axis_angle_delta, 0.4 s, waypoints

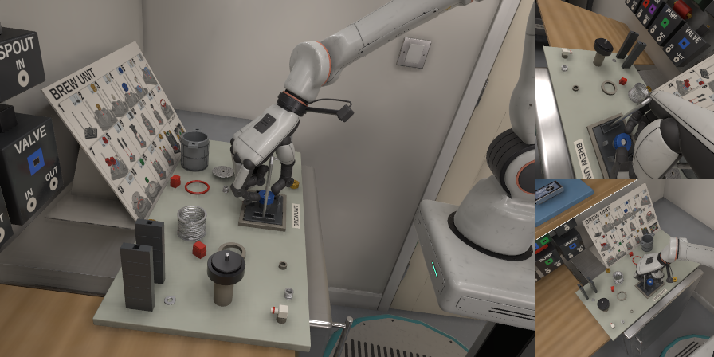R 553 48 901, -12 -10 -99, 75 65 -16, 15, tips 24 40 155, 25 91 157, 9 62 105, -14 57 94, -30 56 85. Base. Camera 497 716 1342, 7 -86 -51, -98 -15 12

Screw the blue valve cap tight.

position: 0.0 0.0 0.0; gripper: 0.0; thumb: 0.0 0.4 -0.2; index: 0.1 -0.7 -0.2; middle: 0.0 0.0 -0.4; ring: 0.0 0.0 -0.3; little: 0.1 0.1 -0.3
base: 0.0 0.0 0.0
